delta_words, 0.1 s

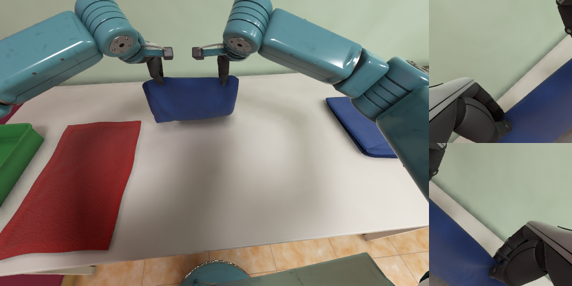R 25 281 461, -4 99 14, -5 -14 99, 1, tips 15 39 124, 20 56 125, 5 56 126. L -159 281 451, 2 99 14, 6 13 -99, 1, tips 17 -42 122, 16 -59 124, 4 -57 124. Base. Head -10 52. Camera 1288, 0 79 62, 100 0 0

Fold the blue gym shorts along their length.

R left 1 up 24 away 3 tipaway 0 close 1t504532484i500477489m500488494 L left 1 up 25 away 2 tipaway 0 close 1t502476488i503521491m501508496 B500500500
